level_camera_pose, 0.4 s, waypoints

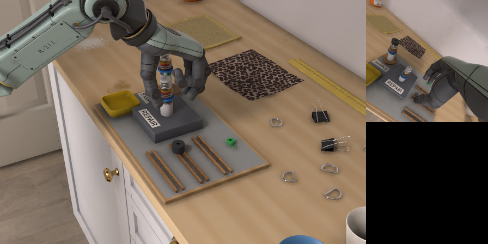R -30 554 910, 0 100 0, 86 0 52, 45, tips 19 24 149, 31 88 150, 8 88 150, -14 49 79. Camera 1582, -1 56 83, 100 2 0
R492638477500600500586500552045t500500500i500500500m500500500r500500500

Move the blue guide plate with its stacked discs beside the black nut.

R489632494500600500585500552046r500500499
